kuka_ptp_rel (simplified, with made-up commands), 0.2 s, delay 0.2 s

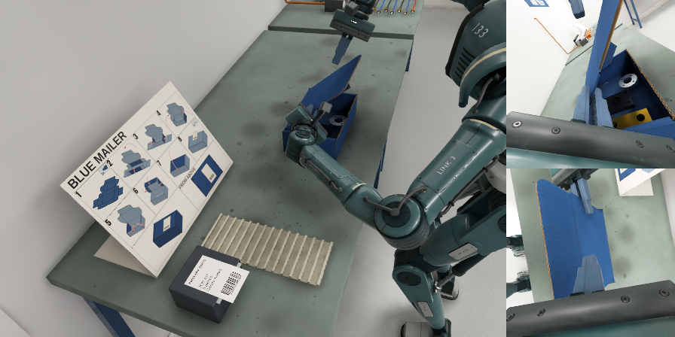R joints 91 36 -75 115 84 -75 -17, 446 -29 241, 30 42 -86, 94 4 35, 0. L joints 40 51 -51 98 136 -44 -128, 481 96 146, 18 -97 -18, -66 2 -75, 6. Torso joints 413. Base. Camera 195 972 773, 37 -65 -67, -91 -40 -11

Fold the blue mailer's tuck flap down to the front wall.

R: PTP_REL {A1 2.92, A2 -7.37, A3 -1.53, A4 -5.33, A5 2.84, A6 -6.02, A7 5.16}
L: GRIP(0.0)
